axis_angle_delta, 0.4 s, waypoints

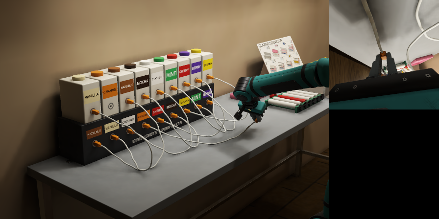R 465 -302 54, -2 -66 -75, 99 -12 9, 14. Camera -175 1550 700, 49 -82 -30, -86 -51 -2

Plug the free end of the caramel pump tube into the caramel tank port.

position: 1.4 4.8 10.2; rotation: 0.01 0.00 1.00 3.1; gripper: 0.7
